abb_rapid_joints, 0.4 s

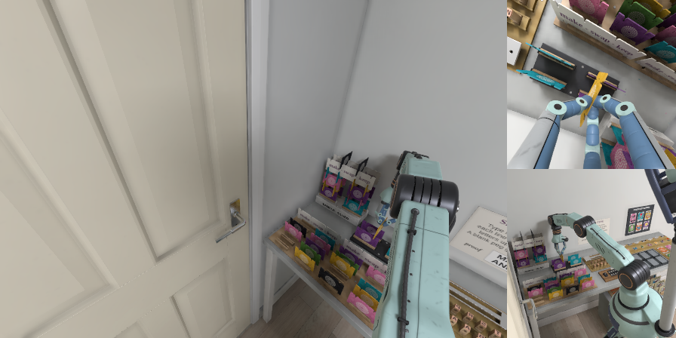R joints 66 61 45 9 84 -74, 248 -573 126, -6 22 -97, 99 9 -4, 0, tips 0 -7 146, 5 5 146, -5 5 146. Torso joints 279. Base. Camera 48 161 744, 70 -45 -55, -54 -84 0
MoveAbsJ [66.1,60.8,45.2,8.8,84.3,-73.6], vmax, fine, tool0;
g_MoveTo 0.0;
Set_thumb [0.0,-6.6,146.0];
Set_index [5.2,4.8,146.0];
Set_middle [-4.6,5.4,146.0];
Set_torso [278.9];
Set_base [0.0,0.0,0.0];

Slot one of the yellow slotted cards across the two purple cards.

MoveAbsJ [66.0,61.0,46.2,8.9,83.1,-73.8], vmax, fine, tool0;
g_MoveTo 32.2;
Set_thumb [0.0,18.5,129.4];
Set_index [-23.2,-13.2,118.6];
Set_middle [23.6,-13.6,118.6];
